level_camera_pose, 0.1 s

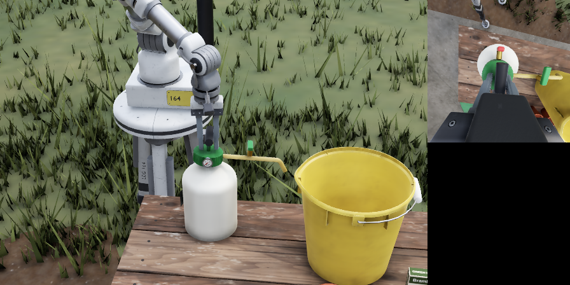R -39 920 1434, 1 100 0, 100 -1 -2, 28. Camera 1888, -1 54 84, 100 3 0
R490730609501600500600499498028

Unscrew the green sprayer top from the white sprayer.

R490727611511599500599489498027
